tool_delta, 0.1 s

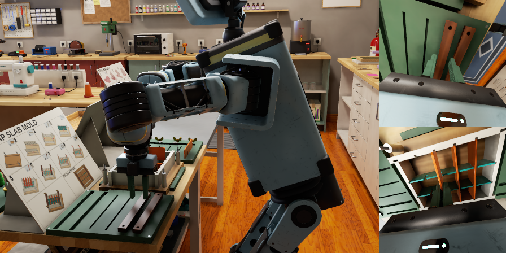R -170 470 1414, -1 100 0, -19 0 -98, 3. L -164 514 1129, 0 100 0, 98 0 -19, 30. Base. Camera 555, -1 26 97, 100 2 0

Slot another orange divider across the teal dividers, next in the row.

R500500506500500500497 L500500500
